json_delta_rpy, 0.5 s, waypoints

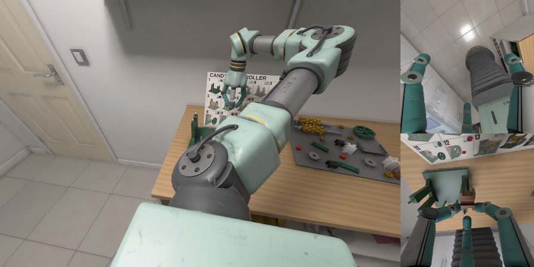R 5 -693 215, 1 11 -99, -81 59 6, 24, tips 0 -21 146, 19 11 146, -15 8 145. L 452 11 433, 0 0 -100, 0 -100 0, 142, tips 0 82 147, 71 -41 147, -71 -41 147. Base. Head -80 42. Camera 37 -86 583, 13 -73 -67, -98 -18 0

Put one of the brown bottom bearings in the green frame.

{"right": {"position": {"x": 147.2, "y": 44.5, "z": 3.3}, "rotation": {"roll": -1.4, "pitch": 0.3, "yaw": 5.1}, "grip": 0.06, "thumb": {"thumb_x": 0.0, "thumb_y": 4.3, "thumb_z": -0.8}, "index": {"index_x": -3.5, "index_y": -5.2, "index_z": -2.0}, "middle": {"middle_x": -0.8, "middle_y": 0.3, "middle_z": -0.6}}, "left": {"position": {"x": 0.1, "y": 0.2, "z": -0.1}, "rotation": {"roll": -0.1, "pitch": 0.0, "yaw": 0.0}}, "base": {"forward": 0.2, "left": 0.0, "turn_left": 0.0}, "head": {"pan": 0.1, "tilt": 0.0}}
